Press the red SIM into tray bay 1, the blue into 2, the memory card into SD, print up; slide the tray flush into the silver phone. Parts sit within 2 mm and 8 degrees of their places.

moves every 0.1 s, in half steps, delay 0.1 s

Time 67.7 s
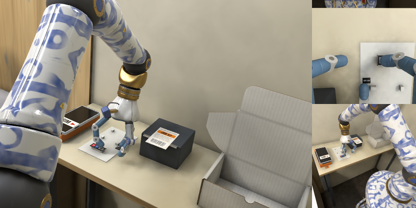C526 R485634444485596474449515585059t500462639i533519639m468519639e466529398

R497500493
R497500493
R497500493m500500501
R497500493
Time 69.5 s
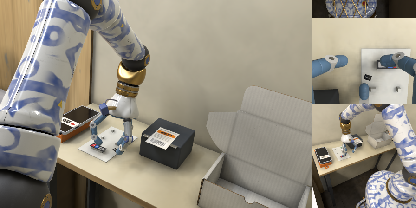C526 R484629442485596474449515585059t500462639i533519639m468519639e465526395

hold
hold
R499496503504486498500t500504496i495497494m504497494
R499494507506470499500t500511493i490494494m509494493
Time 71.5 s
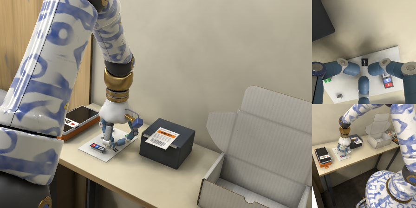C526 R484635450501600499403500477016t500484632i514508632m486507632e469521390

R499516498
R499514498
R499508498
R500504500
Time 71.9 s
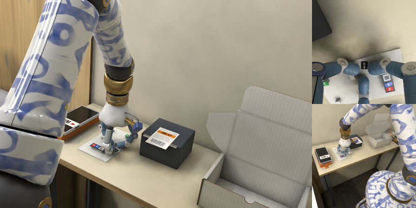C526 R484638450500600500403500477016t500484632i514508633m486508632e470522390

hold
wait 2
R500500500
R498502501498498501500
hold
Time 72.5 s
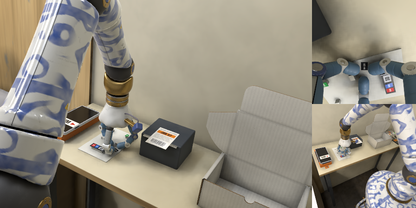C526 R484638450500600499403500477016t500484632i514508633m486508632e470522391

hold
R499500498
hold
hold
hold
R500502500
hold
hold
hold
Ri500501501m500501501
hold
Rt500500501
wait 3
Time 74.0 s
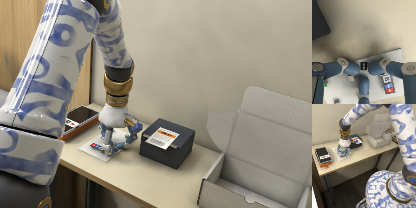C526 R484638450500600499403500476016t500484633i514508633m486508632e470522391

Rt500501499i499500499m501500499
Rt500502498i497498498m503498498
Rt500502499
hold
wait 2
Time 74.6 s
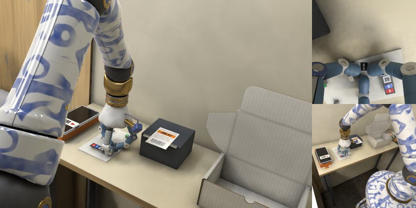C526 R484639450500600499403500476012t500485632i512507632m489506631e470522391

hold
R500502500
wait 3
R500498500
R500492500
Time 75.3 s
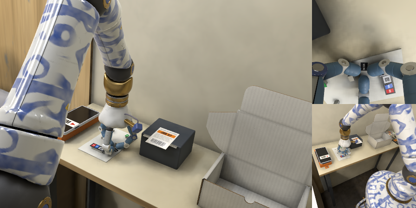C526 R484639450500600499403500476012t500485632i512507632m489506631e470522391

R502488499
R502488499t500502499
R500494500
hold
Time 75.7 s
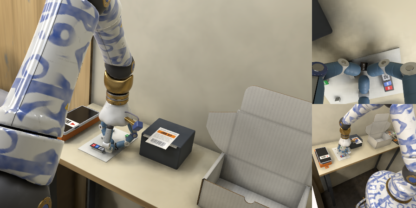C526 R484637450500600499403500476012t500485632i512507631m489506631e470521390

Rm501500500
hold
R500498500
R500494500
R500490500
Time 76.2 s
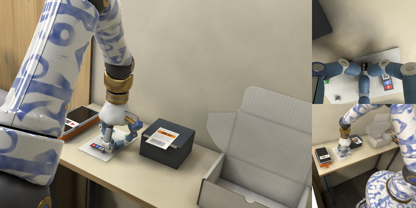C526 R484636450500600499403500476011t500486632i512508632m490506631e470521390

R500490500
R500492500
R501494502501494502500
R501492506504486503500
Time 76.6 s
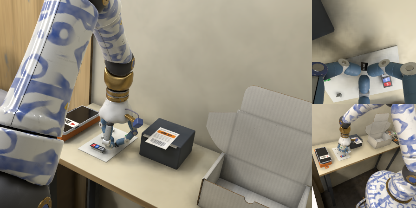C526 R484635450500600499403500476011t500486632i512508632m490506631e470521389

R502492513504478503500
R502494519504472503500
R502500521504470505500
R503504521506470504500
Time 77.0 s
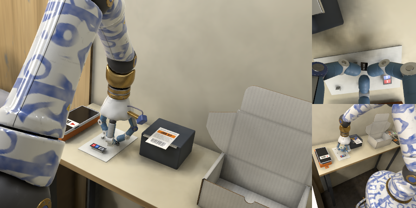C526 R484633453498600501408498460011t500486632i512508632m490506631e473522389

R501508515505474502500
R500508509503482501500
R502504504501492502500t500502499i499497500
hold
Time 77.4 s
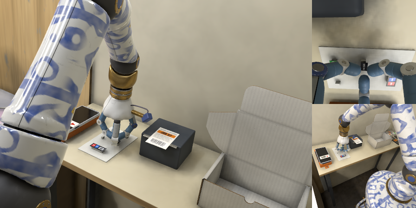C526 R484635456496600503416498445011t500486632i512508632m490506631e476523390

R500500500
hold
hold
R498502501500510500500
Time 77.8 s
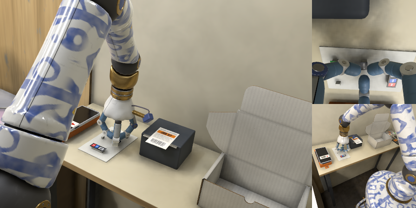C526 R484635456495600503416498445011t500486632i513507633m490506631e476523390

R498504501500518500500
R498504501
hold
R500500500500502500500
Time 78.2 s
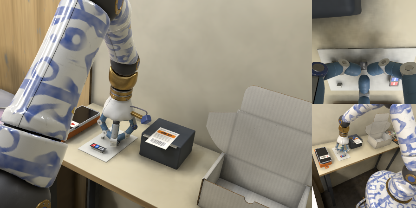C526 R484636456495600504412498452011t500486632i513507633m490506631e475523391

hold
hold
R502502499i497498498
hold
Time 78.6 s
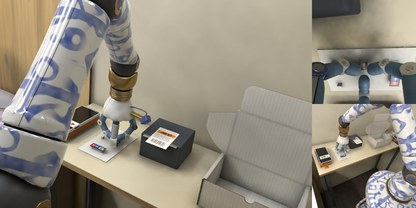C526 R484636456495600504412498453011t500486632i513507633m490506631e475523391

hold
R500500500
hold
hold
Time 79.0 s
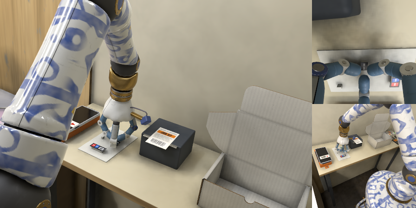C526 R484636456495600504412498453011t500486632i512508633m490506631e475524391

Rt500501500i499499499
Rt500501500i500499500
Rt500499500i501500500m499501500
Rt500498500i502501500m498501500
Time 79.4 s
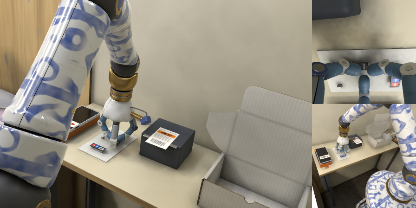C526 R484636456495600504412498453011t500486632i512508633m490506631e475524391

Rt500497500
Rt500498500i502501500m497501501
Rm497501501
Rm498501501
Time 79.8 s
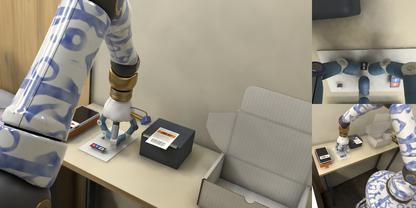C526 R484636456495600504412498453017t500483632i514509633m486508631e475524391

Ri501500500
Rm499501501
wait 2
R500500500497504499500
R500502500496508497500
R500504500496508497500
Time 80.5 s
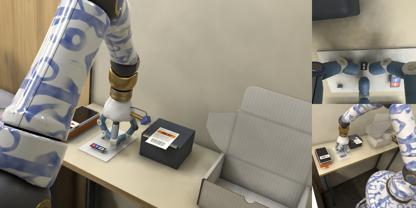C526 R484636456496600503411498455018t500483632i515509633m485509632e474524392

hold
R502502499
hold
hold
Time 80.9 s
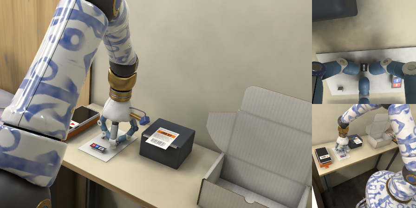C526 R484637456497600502410498457017t500484632i514508632m486508632e474524392

hold
Ri499500499
Rt500501500i498499499m501499500
Rt500502500i498499500
Rt500501499i499499499m501499499
Rt500501500m501499500
Rt500499500i500500501m501500500
Rt500501500i499499500m501500500
hold
Rt500501500
Rt500501501i499500501m501499501
Rt500501500i499500500m501499500
hold
Ri499499499m501499499
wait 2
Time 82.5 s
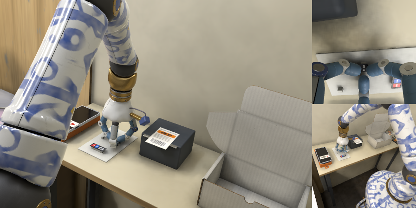C526 R484637456497600502410498457011t500486632i511506632m488506632e474524392

Rm501500500
hold
hold
Rt500500501i500500501m499500501
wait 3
Rt500501500
hold
hold
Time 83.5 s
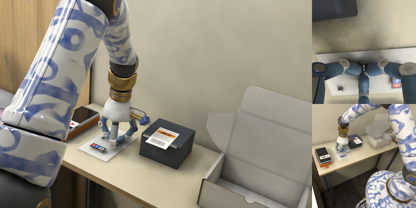C526 R484637456497600502410498457011t500487633i511507633m488506633e474524392

hold
Rt500498500i503501500m498501500
Rt500497500i503502500
hold
Rt500499500i501500500
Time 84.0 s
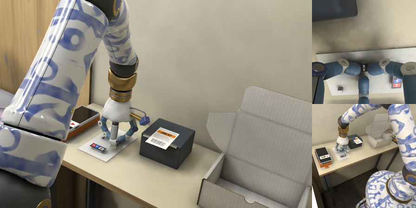C526 R484637456497600502410498457016t500484633i514508633m486507633e474524392

hold
R500498500i499500500
Ri499500500
hold
R500500500
hold
hold
Rt500501499i499499499m502499499
Ri498499499
Ri499499499m501500499
Rt500501500m501500500
Rm501500500
hold
Ri499500500
Ri500500501
Rt500501500i499500500
Rm501499500
hold
Ri500500501m499500501
Rt500500501
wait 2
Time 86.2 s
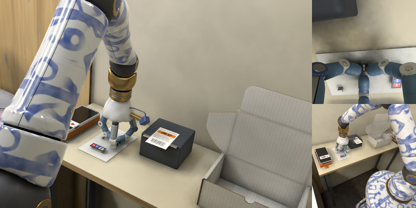C526 R484637456497600502410498457011t500486633i512507633m488506633e474524392

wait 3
R500498500
R500496500
R500494500
hold
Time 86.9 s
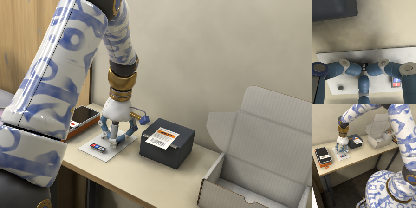C526 R484636456497600502410498457011t500486633i512507633m488506633e474524392

hold
hold
hold
hold
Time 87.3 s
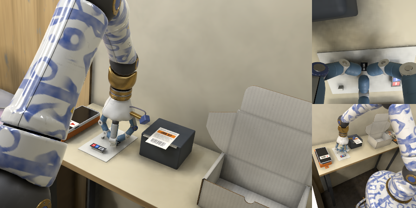C526 R484636456497600502410498457011t500486633i512507633m488506633e474524392

hold
hold
hold
hold
R500502500
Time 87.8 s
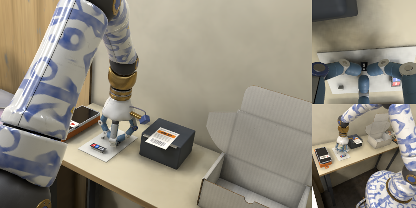C526 R484636456497600502410498457011t500486633i512507633m488506633e474524392

hold
R502502499
hold
hold
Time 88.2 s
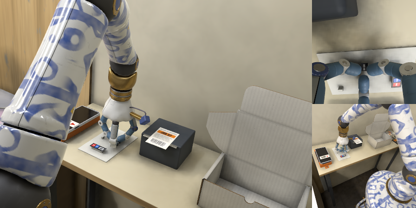C526 R484637456497600502410498457013t500485633i512507633m487507633e474524392

hold
Rt500498500i502501500m498501500
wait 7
R499500498497500499500
hold
R500502500500500500500
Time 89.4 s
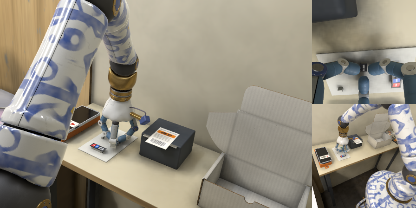C526 R484637456497600501410498457015t500484633i513508633m486507633e474524392

hold
hold
hold
R500498500
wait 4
R500500500t500502499i498499499m502499499
hold
Ri499499499m501500499
Ri499499499m501500499
Rm501500500
